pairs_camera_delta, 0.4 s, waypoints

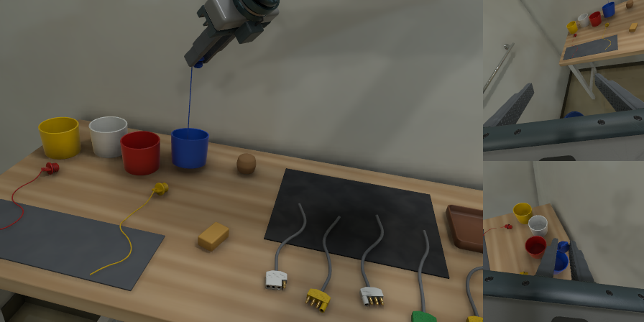R -80 -196 794, -55 31 78, 71 -32 63, 23. L -316 95 156, -30 1 95, 91 31 28, 128. Camera 482, 6 -86 -51

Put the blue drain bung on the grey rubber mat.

R: position x=+4 y=+15 z=+11 rotation rx=+0.1 ry=+0.1 rz=+0.0 grip=-23 | L: position x=+0 y=+0 z=+0 rotation rx=+0.1 ry=+0.0 rz=+0.0
